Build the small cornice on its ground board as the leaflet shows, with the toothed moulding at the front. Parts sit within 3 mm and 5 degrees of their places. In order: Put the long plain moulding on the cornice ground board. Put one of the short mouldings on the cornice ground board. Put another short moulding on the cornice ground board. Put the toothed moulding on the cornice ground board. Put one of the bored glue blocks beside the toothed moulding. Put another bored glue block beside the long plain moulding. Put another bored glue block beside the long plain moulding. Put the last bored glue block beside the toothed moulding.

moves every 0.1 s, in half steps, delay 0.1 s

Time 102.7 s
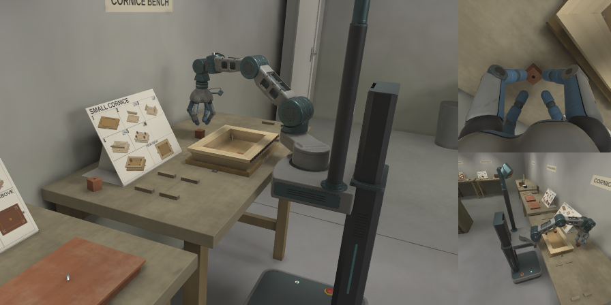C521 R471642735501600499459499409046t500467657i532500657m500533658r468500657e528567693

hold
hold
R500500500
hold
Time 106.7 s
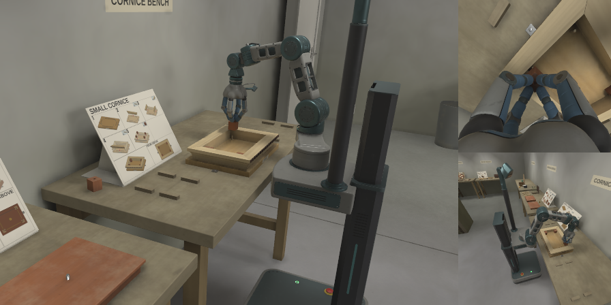C521 R510630715500600500461500408016t500483658i518500658m500518658r483500658e567543676

hold
R499512502502498501500
R498526503
R498528503502500501500
R500524504502500501500
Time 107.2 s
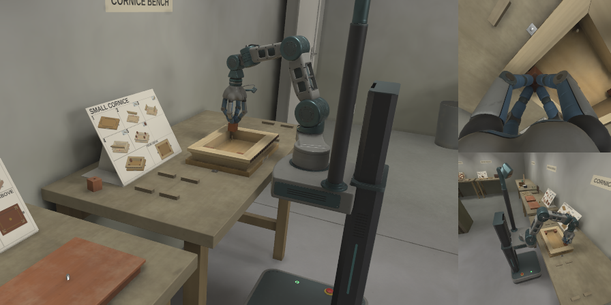C521 R510632716500600501462501408016t500483658i518500658m500518658r483500658e566544677

R500522504e500510507
R498520503
R498518503
R499518502
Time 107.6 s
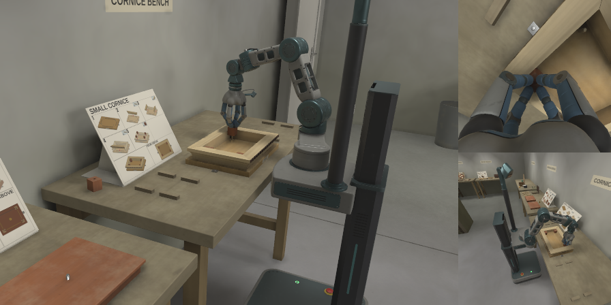C521 R510637717500600502462501408016t500483658i518500658m500518658r483500658e565546678

R499518502
R499518502
R499510502
hold
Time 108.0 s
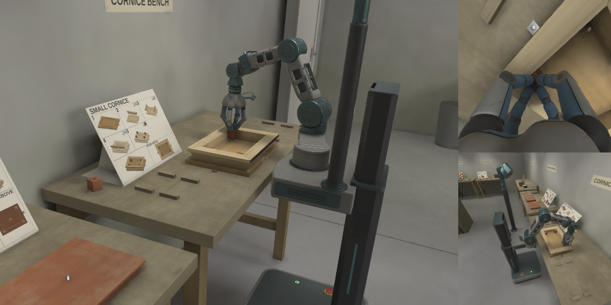C521 R509641717500600501462501408016t500483658i518500658m500518658r483500658e564546679

hold
R499500502t500509495i487500493m500486492r513500493
Rt500497498i500500497m500500497r499500497
R499498502t500484499i515500499m500515499r484500499
Rt500483500i521500500m500520500r479500500
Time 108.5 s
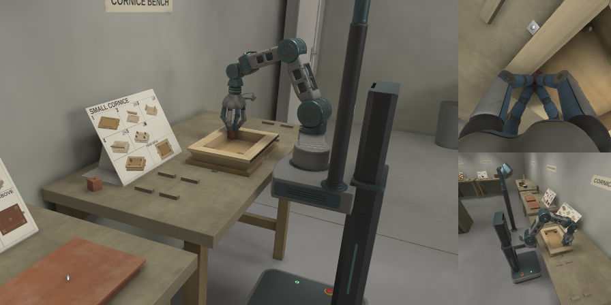C521 R509641717500600501462501408017t500482657i518500657m500518657r482500657e564546679

Rt500481501i520500501m500520501r480500501
Rt500490500i511500500m500511500r489500500
Rt500495500i504500500r496500500
Rm500501500
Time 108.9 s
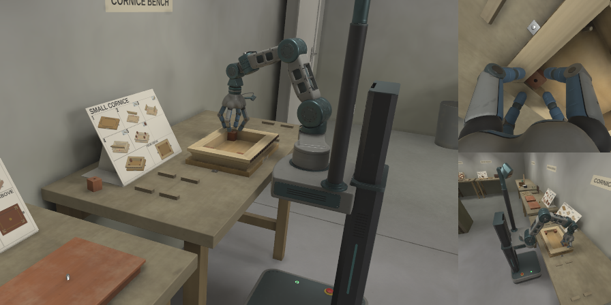C521 R509641717500600502462501408057t500462657i538500657m500538657r462500657e564546679

R500496500
R500482500
R501464503
R508442514
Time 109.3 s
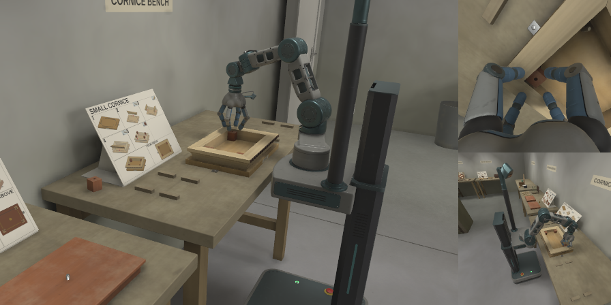C521 R509638717500600502462501408058t500462657i538500657m500539657r462500657e564546679

R515428530
R523432548498500499500
R527446560
R524466554498500499500
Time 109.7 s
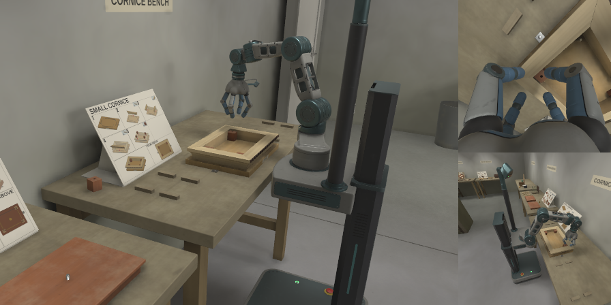C521 R513625725500600501462501408058t500462657i538500657m500539657r462500657e568544679

R518480536
R509490517
R501496505500500500500
hold
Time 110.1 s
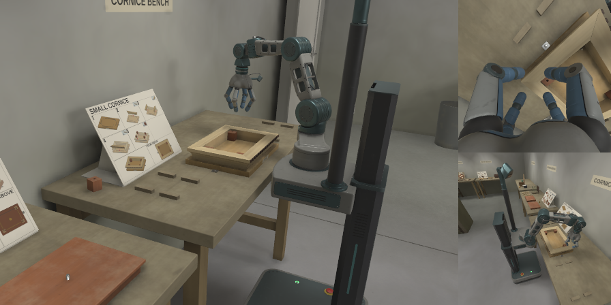C521 R516620731500600501462500408058t500462657i538500657m500539657r462500657e568545682

R500502500
hold
B498500504
B494500512
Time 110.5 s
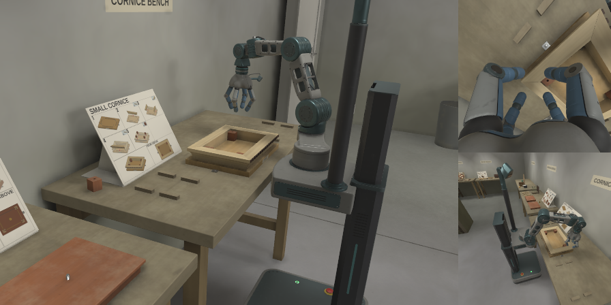C521 R516621731500600500462500408058t500462657i538500657m500539657r462500657e568545682

B490500522
B487500531
R498500499 B483499539
B479499546
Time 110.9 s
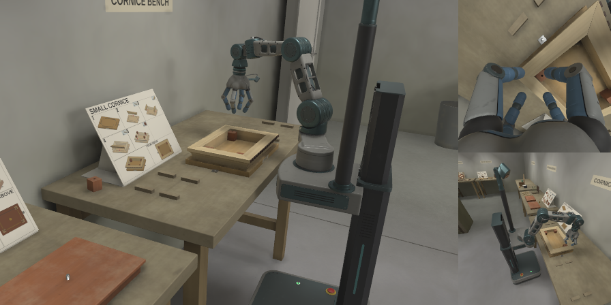C521 R512621723500600500468500405058t500462657i538500657m500539657r462500657e568545679

R499498497 B476499552
B474499558
B471498565
B468498570
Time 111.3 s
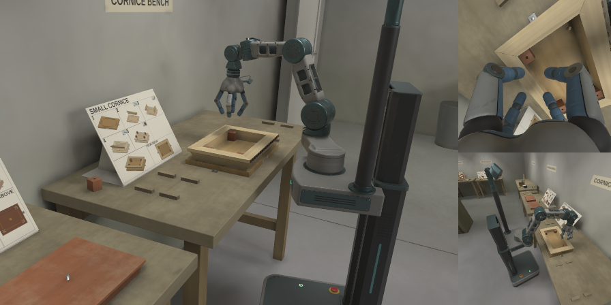C521 R505621704500600500485500401058t500462657i538500657m500539657r462500657e568545670

R501500498 B466498573
B465497576
B464497580
B463497580
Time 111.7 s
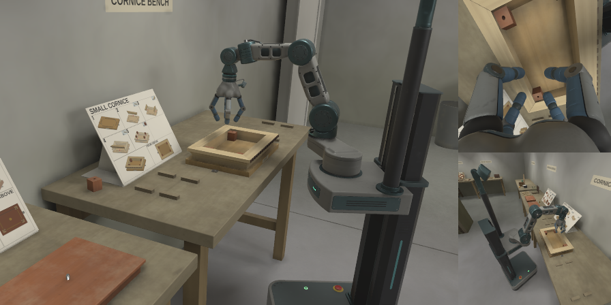C521 R502621676499600500508500400058t500462657i538500657m500539657r462500657e570545658

B463497579
B463497580
B464497579
B465497576
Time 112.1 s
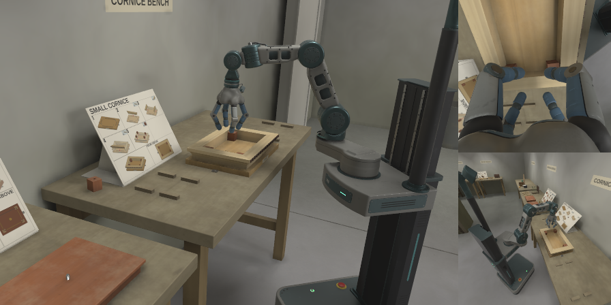C521 R505621646499600500532500405058t500462657i538500657m500539657r462500657e576545645

B466497573
B468498568
B471498563
B473498558
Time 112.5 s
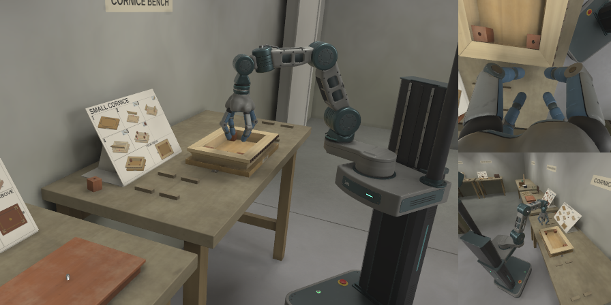C521 R515621621499600500552500415058t500462657i538500657m500539657r462500657e584545635

B476498553
B479498544
R499500502 B483499537
B487499529
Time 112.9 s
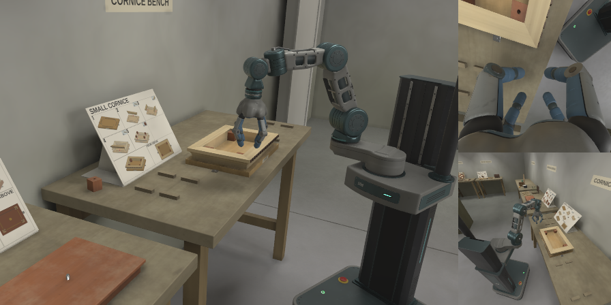C521 R524621605499600500565500424058t500462657i538500657m500539657r462500657e591545630

R499500502 B491499522
B494499514
R499500502 B498499507
B505499504
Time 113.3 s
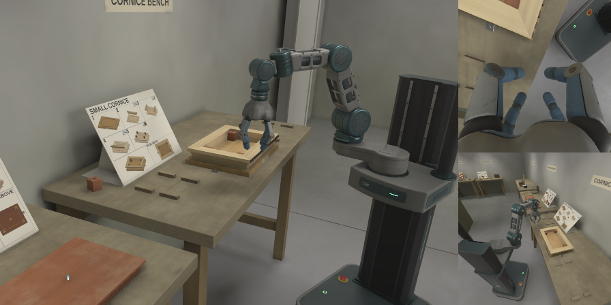C521 R528621600499600500569500427058t500462657i538500657m500539657r462500657e594545628

B515499506
B524499511
B533500517
B541500522
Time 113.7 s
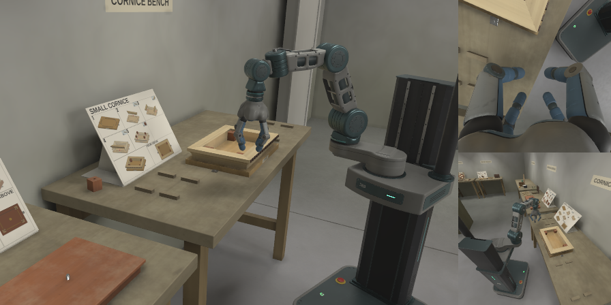C521 R523621595499600500569500428058t500462657i538500657m500539657r462500657e590545624

B548501523
B555501524
R499500497 B560502525
B564502525
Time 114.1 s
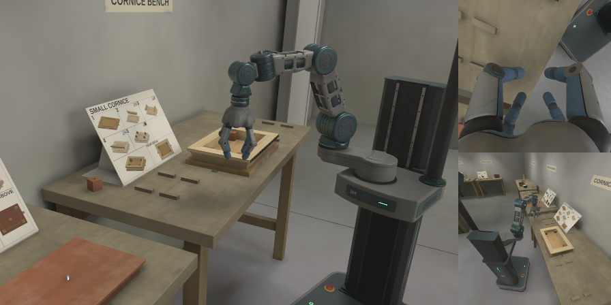C521 R509621572499600500573500431058t500462657i538500657m500539657r462500657e576545606

B567502525
B569503524
B569503525
B567503523
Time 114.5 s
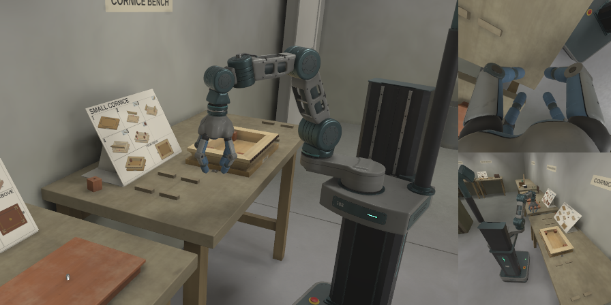C521 R492621539499600500578500437058t500462657i538500657m500539657r462500657e557545579

B564502519
B560502518
R501500503 B555502516
B549502515
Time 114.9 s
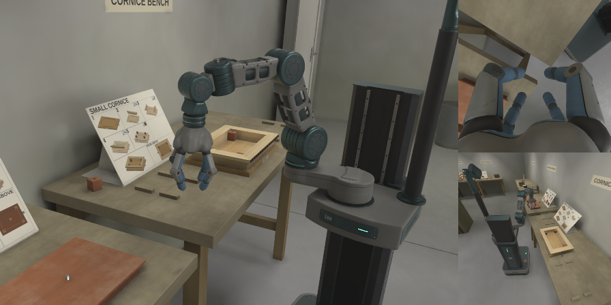C521 R479621509500600500581500442058t500462657i538500657m500539657r462500657e540545552

B542502511
B534501508
B525501504
B515501502
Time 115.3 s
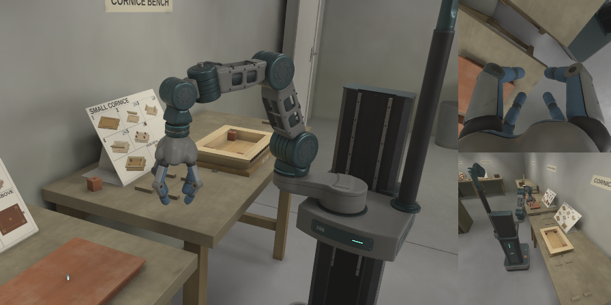C521 R471621490500600500584500445058t500462657i538500657m500539657r462500657e530545533

B506501501
B501501496
B501501489
B503501481
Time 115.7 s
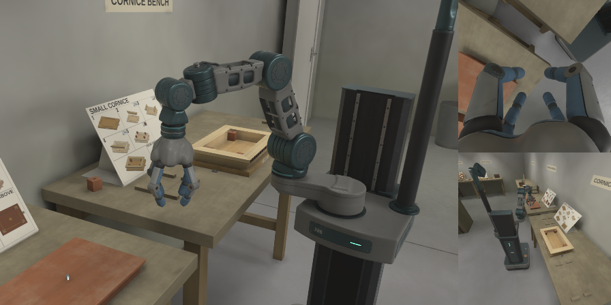C521 R469621489499600500583500445058t500462657i538500657m500539657r462500657e528545530

B505501472
R499500502 B507501463
B508501455
B509501448
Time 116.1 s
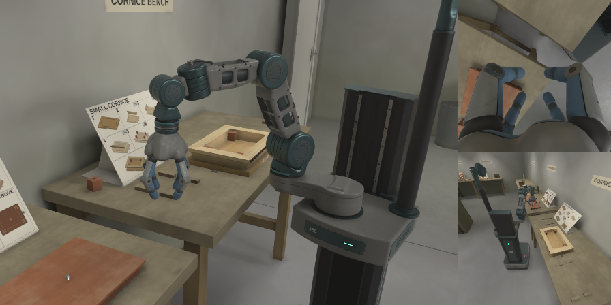C521 R463621499499600500578500437058t500462657i538500657m500539657r462500657e526545534

B510500442
B511500435
R499500502 B512500430
B513500425
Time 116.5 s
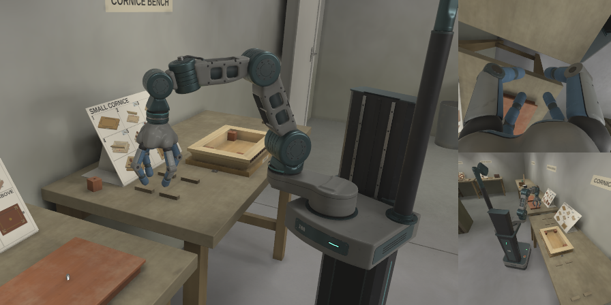C521 R454621520499600500566500425058t500462657i538500657m500539657r462500657e522545543

B514500420
B515500416
B515500413
B515500411
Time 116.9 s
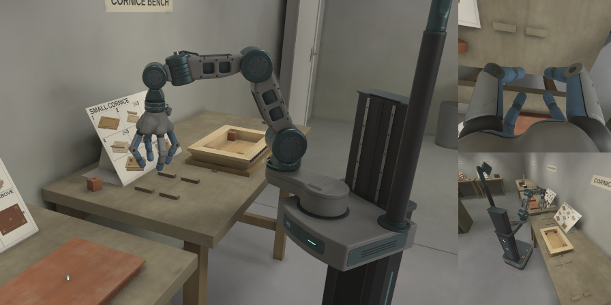C521 R448621549499600500547500412058t500462657i538500657m500539657r462500657e520545556

B515499411
B516499412
B516499413
R500500500 B515499415
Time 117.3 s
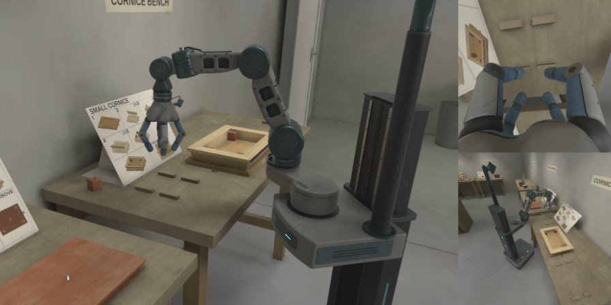C521 R449621582499600500524500403058t500462657i538500657m500539657r462500657e520545570

B514499418
B513499422
B513500427
B512500433
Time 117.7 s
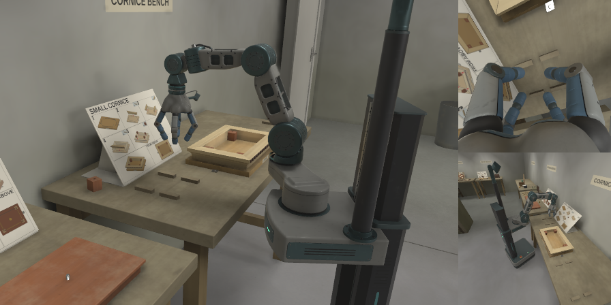C521 R458621611500600500501500400058t500462657i538500657m500539657r462500657e525545584

B511500439
B510500445
B509500453
R498500499 B507500461
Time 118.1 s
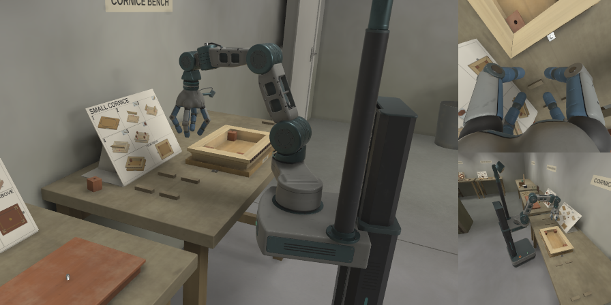C521 R468621630500600500484500401058t500462657i538500657m500539657r462500657e530545593

R499500497 B505500469
B504500478
B503500488
R497500498
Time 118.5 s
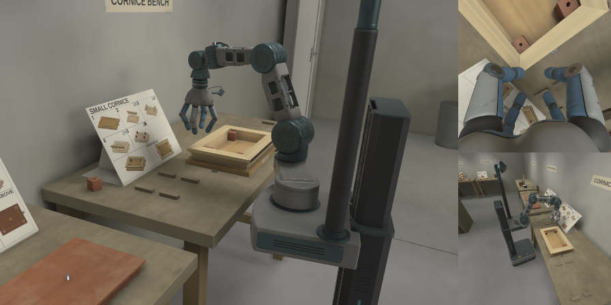C521 R475621639499600500475500403058t500462657i538500657m500539657r462500657e533545597

hold
hold
hold
hold
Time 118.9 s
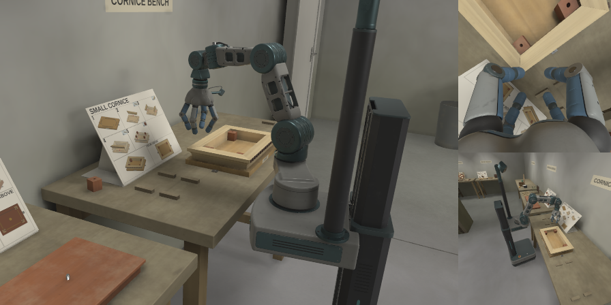C521 R475621639500600500475500403058t500462657i538500657m500539657r462500657e533545598

hold
hold
R498500496
R484504484502502501500
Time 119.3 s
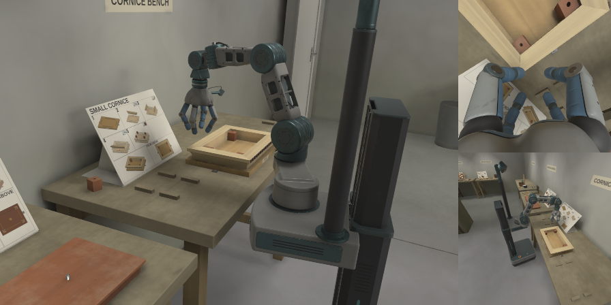C521 R474621639500600500475500403058t500462657i538500657m500539657r462500657e533545598

R468508465506506501500
R443512439509510501500
R423514417513512501500
R413516407515512502500
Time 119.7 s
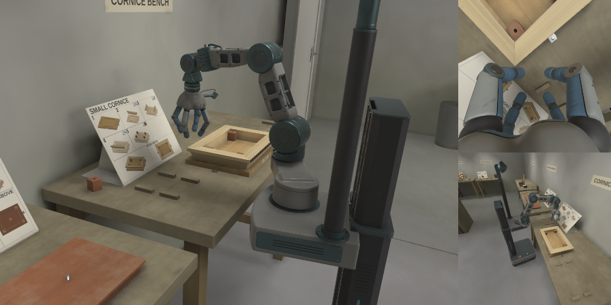C521 R466623630499600505470505405058t500462657i538500657m500539657r462500657e530544594

R410518405514512504500
R409518407514514504500
R406518407514514504500
R403516408514514504500
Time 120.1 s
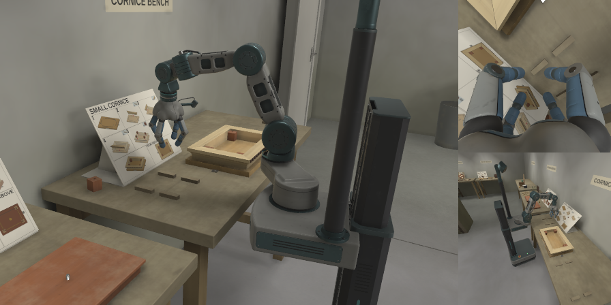C521 R447626610498599516461514409058t500462657i538500657m500539657r462500657e517545584

R404512411513512505500
R403512412515512506500e406534435
R400512413515514506500
R399510415515514506500
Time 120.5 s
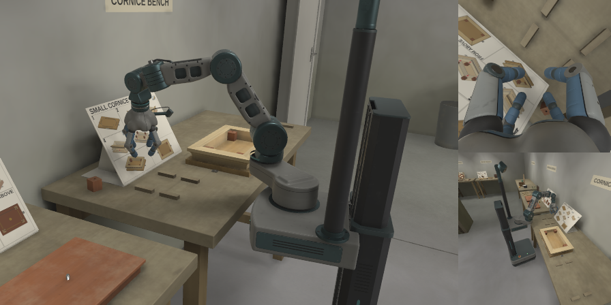C521 R426629592497596526452521415058t500462657i538500657m500539657r462500657e498550572

R397508418515512506500
R395508419515512506500
R397514423515512506500
R411538443515510506500
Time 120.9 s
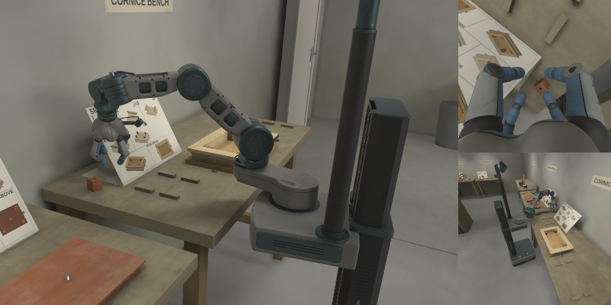C521 R404631575496593535442526423058t500462657i538500657m500539657r462500657e475560552

R428560469513508505500
R457562502e456564476
R481550517e486538515
R496526519
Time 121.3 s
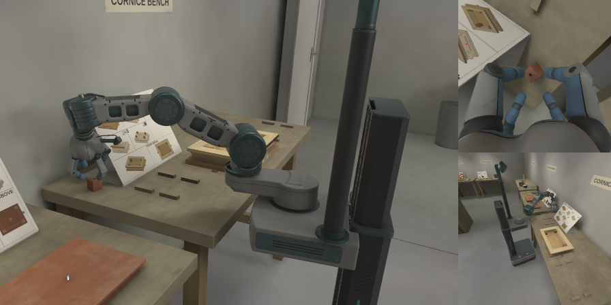C521 R391642569496591542438530428058t500462657i538500657m500539657r462500657e458575536

hold
R498500499
R499500502
hold
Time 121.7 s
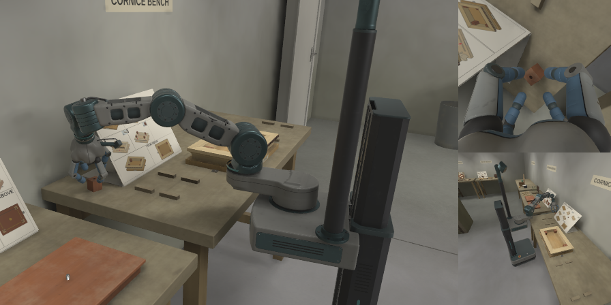C521 R391644571495591542438530427058t500462657i538500657m500539657r462500657e458576539

hold
hold
hold
R501500503
hold
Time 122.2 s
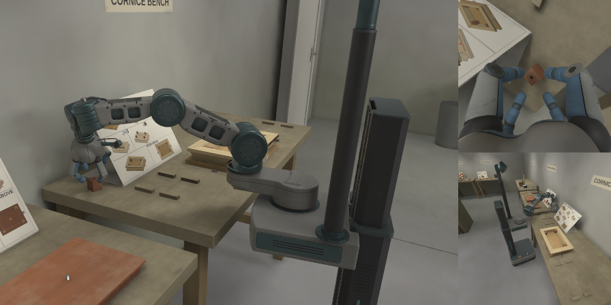C521 R391644571495591542438530427058t500462657i538500657m500539657r462500657e458576539

R499500502
hold
hold
hold
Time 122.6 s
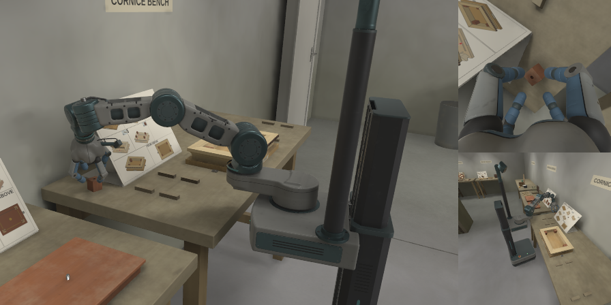C521 R391645571495591542438530427058t500462657i538500657m500539657r462500657e458577539

R499512509500502500500
R497524517500504500500t500505500i495500500m500495500r504500500
R498530520
R498528515499502502500t500505500i495500500m500495500r504500500
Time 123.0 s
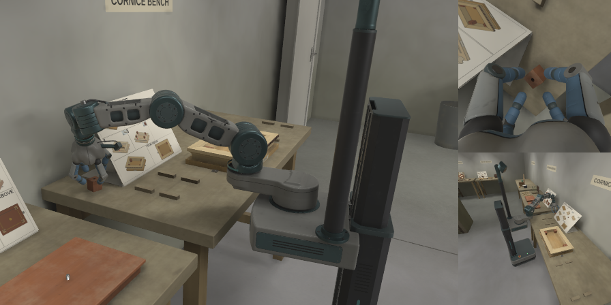C521 R391648573496591542437530428054t500464657i537500657m500537657r463500657e458578540

R500522512t500501499m500498499
R498520511t500505499i493500498m500493498r507500498
R499514506t500504500i495500500m500495500r504500500
Rm500497501r504500501
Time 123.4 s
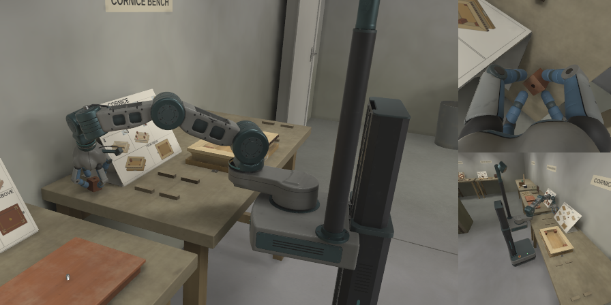C521 R391653576495591542436529429044t500469657i531500657m500531656r468500657e458580544

Rt500503501i497500501m500498501r502500501
Rt500504501i496500501m500496501r504500501
R499500502t500505500i496500500m500495500r505500500
Rt500506500i495500500m500495500r505500500
